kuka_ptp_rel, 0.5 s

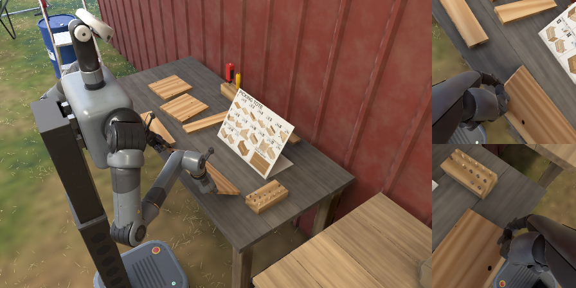R joints -22 27 -33 131 7 -82 121, 357 -132 943, 13 68 -72, 23 -73 -65, 0, tips 36 77 95, 30 111 120, 6 40 65, -13 38 59. L joints -35 48 -41 132 -11 -44 150, 315 138 938, 39 -76 -52, -33 -64 69, 0, tips 35 -78 94, 30 -111 120, 6 -41 65, -13 -37 60. Torso joints 838. Base. Camera -112 -1044 2048, 38 65 -66, 86 -51 -1

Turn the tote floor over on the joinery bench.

R: PTP_REL {A1 12.69, A2 -4.06, A3 0.66, A4 -18.67, A5 7.80, A6 -0.19, A7 -1.19}
R: SET_index({index_x 0.0, index_y -1.1, index_z -0.4})
L: PTP_REL {A1 15.37, A2 -2.19, A3 -3.20, A4 -12.75, A5 15.73, A6 -1.85, A7 -2.68}
SET_torso({t1 0.8})
